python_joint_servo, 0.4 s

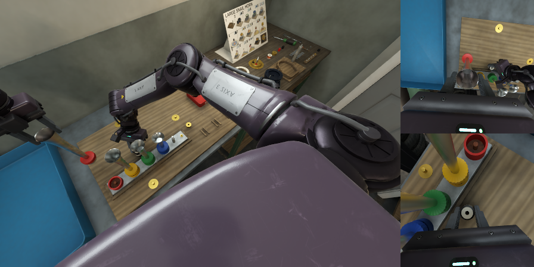R joints 86 -6 -132 52 -42 41 -154, 507 55 55, -27 26 -93, 70 72 0, 33. L joints 120 35 -120 87 -80 25 146, 544 223 315, 0 0 -100, 15 -99 0, 49. Torso joints 858. Camera 114 -35 702, 41 -28 -87, -55 -83 0
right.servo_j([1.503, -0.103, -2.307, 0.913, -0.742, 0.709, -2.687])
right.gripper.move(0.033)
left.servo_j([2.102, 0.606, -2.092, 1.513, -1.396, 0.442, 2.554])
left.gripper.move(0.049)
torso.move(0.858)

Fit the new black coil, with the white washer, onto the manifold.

right.servo_j([1.494, -0.104, -2.302, 0.905, -0.748, 0.704, -2.695])
right.gripper.move(0.000)
left.servo_j([2.088, 0.610, -2.103, 1.525, -1.372, 0.428, 2.567])
left.gripper.move(0.039)
torso.move(0.868)
